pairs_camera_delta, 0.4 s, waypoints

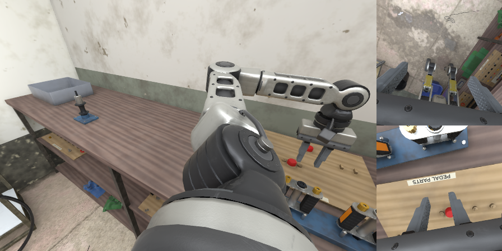R 370 106 466, -1 86 52, -86 -27 43, 35. L -426 129 -19, 0 85 52, 27 -50 82, 110. Base. Head -74 32. Camera 457, 0 -85 -52

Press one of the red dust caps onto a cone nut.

R: position x=+19 y=-4 z=+48 rotation rx=+0.4 ry=-24.9 rz=-15.5 grip=+5 | base forward=+0 left=+0 turn_left=+0.0 | head pan=+0.1 tilt=+0.0
